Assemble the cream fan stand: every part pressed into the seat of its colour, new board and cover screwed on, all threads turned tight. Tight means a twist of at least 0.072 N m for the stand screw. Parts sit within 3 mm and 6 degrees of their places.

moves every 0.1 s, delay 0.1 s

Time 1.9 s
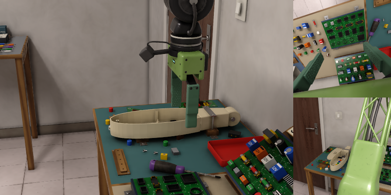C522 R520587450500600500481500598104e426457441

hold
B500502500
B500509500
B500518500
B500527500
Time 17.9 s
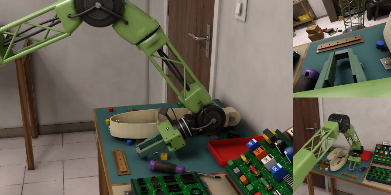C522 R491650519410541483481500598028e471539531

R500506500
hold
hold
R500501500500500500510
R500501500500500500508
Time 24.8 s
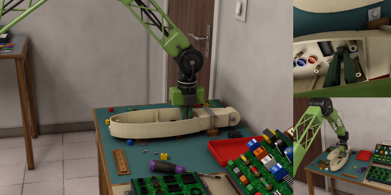C522 R535650565500600499598500520009e451508554

hold
hold
R500500500
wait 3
R500501500500500500510
R500501500500500500509
hold
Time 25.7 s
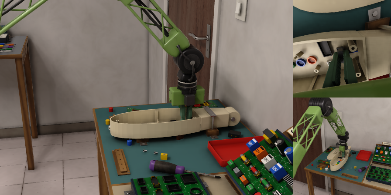C522 R535650565500600499598500520013e451508554

R502501500
R501497500
R500492500501500500500
R500491500
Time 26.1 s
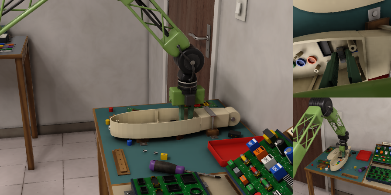C522 R535650565500600499598500520018e451508554

R500492500500500500481
R500495501
hold
hold
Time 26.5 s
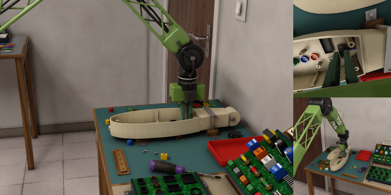C522 R535646565500600500598500520005e450506553

hold
hold
R500501500
R500504500
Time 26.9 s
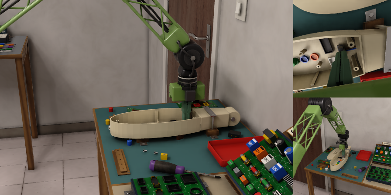C522 R535646565500600500598500520000e450506553

R500507500
R500507500
R500507500
R500508500
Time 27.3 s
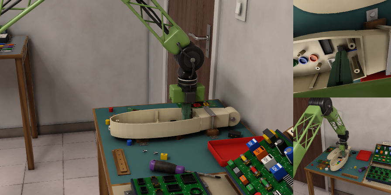C522 R535648565500600500598500520000e450507553

R500510500
R500511500
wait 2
R500503500
R500494500
R500479500
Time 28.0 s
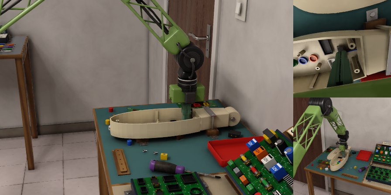C522 R535648565500600500598500520000e450507553

R500466500
R501465500501501500500
R505470499503502500540
R515479496507507499540
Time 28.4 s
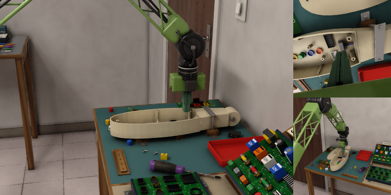C522 R535635566500600501598500519000e445500552

R526487493511512499540
R540494490517518498538
R550496488521522497500
R555497485524524497500
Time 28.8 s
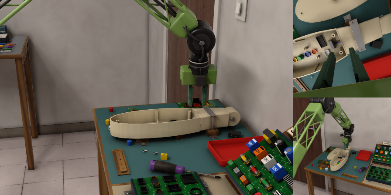C522 R546629563503599517600496501041e448503545

R555498486524524497500
R546498488519520497500
R534501491514514497500
R522509495510510498500
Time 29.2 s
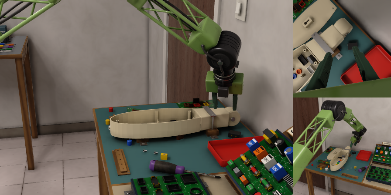C522 R568628557517588543594498467051e457515531

R514520496507507499500
R508532499
R503541500
R501537500
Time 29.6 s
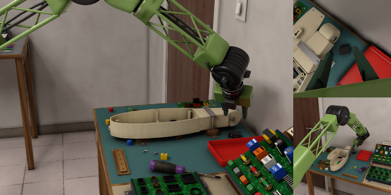C522 R575636555524583551590500457051e462523527

R499526500
R499513500
R500505500
hold
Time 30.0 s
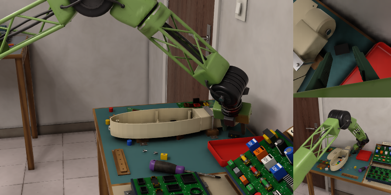C522 R576648555524583551590500457051e466529527

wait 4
R499500501
hold
hold
hold
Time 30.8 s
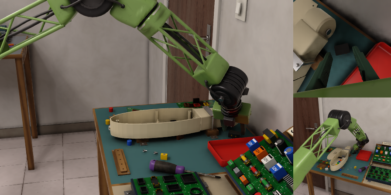C522 R575648555524583550590500457051e466529527

R502506503
R503511507
R503513508
R503509507501501500460
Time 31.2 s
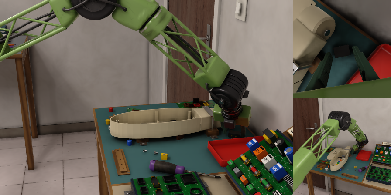C522 R576652557524583550590500457051e467531528

R502506504501501500460
R501503501500500500460
R500499499499500500461
hold
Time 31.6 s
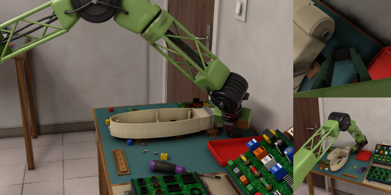C522 R577653558524583551590500457037e468534529

R500500500
R500498500
R500485500
R500469500
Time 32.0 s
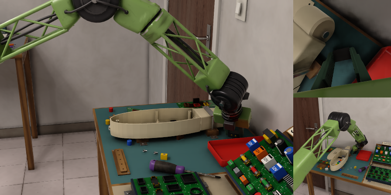C522 R577653558524583550590500456036e468533529

R500456500
R498452501
R494463506497499501500
R487478513492499504500
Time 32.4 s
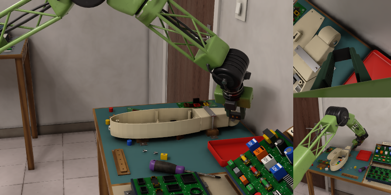C522 R576634559524583550590500456036e463523529

R478490524485500507500
R468493532480500509500
R463495537477500511500
R462498537475500512500
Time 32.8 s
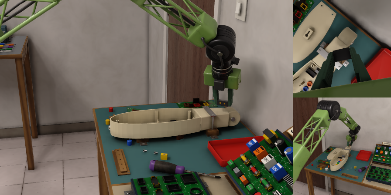C522 R565629570514595529590500457036e457514542

R464498536476500511500
R466500533478500510500
R471506527481500509500
R475511524484500508500
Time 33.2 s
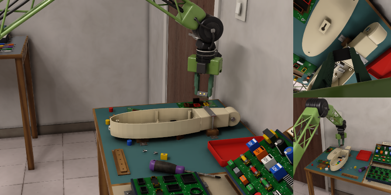C522 R550629585498600496590500457036e452511563

R472517528482500509500
R466521534479500510500
R463524538477500511500
R462523537476500512500
